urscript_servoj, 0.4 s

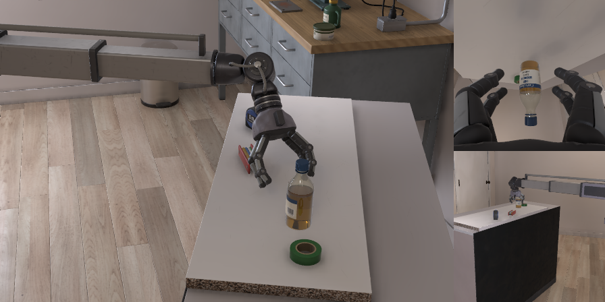R joints 68 230 246 -38 -71 -23, 298 -1017 105, -42 -52 -74, 78 -63 0, 83, tips 19 -49 146, 18 50 147, -18 50 147, -18 -49 147. Torso joints 861. Camera -839 -1549 818, 76 46 -46, 52 -86 1
servoj([1.1937, 0.230, 0.246, -0.6673, -1.2376, -0.3957])
rq_move(88)
set_thumb([0.019, -0.049, 0.146])
set_index([0.018, 0.050, 0.147])
set_middle([-0.018, 0.050, 0.147])
set_ring([-0.018, -0.049, 0.147])
set_torso([0.861])

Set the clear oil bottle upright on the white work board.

servoj([1.2421, 0.244, 0.260, -0.6316, -1.2154, -0.4432])
rq_move(115)
set_thumb([0.018, -0.043, 0.146])
set_index([0.018, 0.041, 0.147])
set_middle([-0.018, 0.041, 0.147])
set_ring([-0.018, -0.041, 0.147])
